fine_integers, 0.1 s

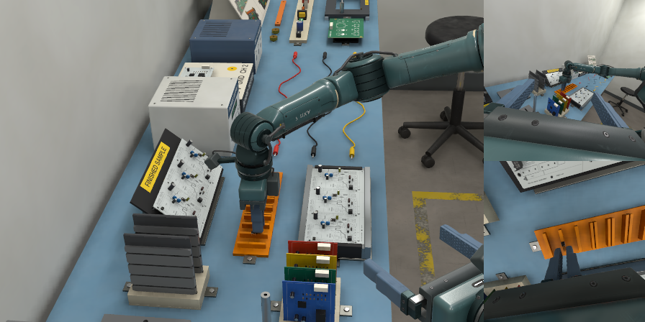R 555 -84 43, -2 0 -100, -7 -100 0, 10. L 335 330 320, 55 -83 -7, -83 -55 0, 110. Base. Camera 467 989 881, 9 -84 -54, -100 -7 -5
55457,-8443,4290,-31370,1168,267,955,33479,32952,32033,16897,-9117,15771,11000,0,0,0

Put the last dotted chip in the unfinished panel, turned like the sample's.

55590,-8418,3890,-31421,1170,160,1255,33480,32954,32033,16895,-9117,15772,11000,1,0,0
